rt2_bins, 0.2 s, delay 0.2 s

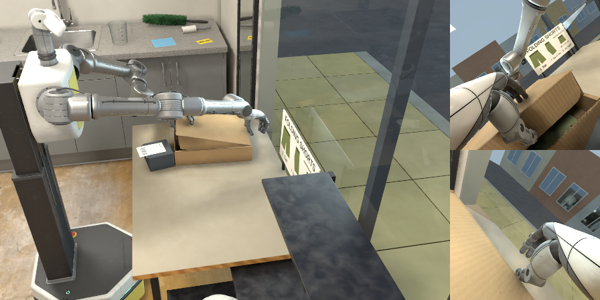R 887 -12 65, 14 4 -99, 96 26 14, 32, tips 15 27 134, 25 75 136, 7 75 135, -12 76 131. L 553 15 132, 44 -17 -88, -83 30 -47, 68, tips 11 -6 134, 25 -90 135, 6 -89 135, -11 -85 131. Base. Camera 351 -1647 1139, 19 80 -57, 97 -23 0

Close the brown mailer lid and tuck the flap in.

0 128 128 128 128 128 128 159 128 128 128 128 128 128 128 128 128 128 128 128 127 128 124 128 128 128 122 129 127 129 128 129 128 129 128 128 128 128 128 128 128 128
